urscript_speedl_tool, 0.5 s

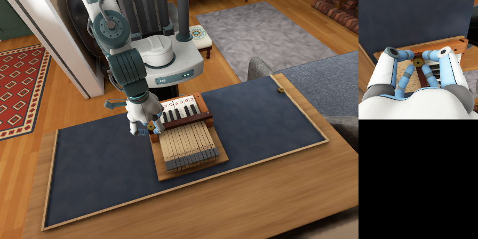R -135 513 320, 0 100 0, 65 0 76, 35, tips 0 -27 158, 27 0 157, 0 27 157, -27 0 157. Base. Camera 621, -5 83 56, 100 6 0

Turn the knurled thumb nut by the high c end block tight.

speedl(in_tool([-0.001, 0.000, -0.001, -0.01, -0.01, -1.31]), a=5)
rq_move(221)
set_thumb([0.000, 0.014, 0.000])
set_index([-0.014, 0.000, 0.001])
set_middle([0.000, -0.014, 0.001])
set_ring([0.014, 0.000, 0.000])
set_base([0.000, 0.000, 0.000])
